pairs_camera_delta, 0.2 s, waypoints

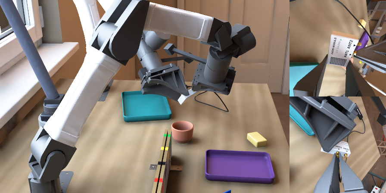R 140 -27 1154, 0 49 87, 35 -82 46, 7. L 110 -3 1182, 40 86 -31, 22 -42 -88, 44. Camera 538, -3 -92 -40

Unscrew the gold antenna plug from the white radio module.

R: position x=+0 y=+1 z=+0 rotation rx=+5.2 ry=-9.3 rz=-20.5 grip=-7 | L: position x=+0 y=+0 z=+0 rotation rx=+0.0 ry=-0.1 rz=-0.1 grip=-10
